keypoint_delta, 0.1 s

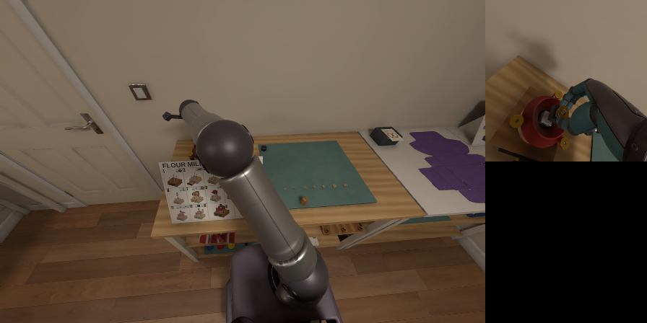R -202 522 610, -1 100 -1, -4 0 100, 21, tips 15 28 125, 23 63 125, 6 64 125, -10 43 56, -22 42 51. Base. Camera 759, 0 76 65, 100 0 0

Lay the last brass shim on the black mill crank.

R500506500499500515500500485t500509498i499495499m500496499r500500500l501500500 B500500500
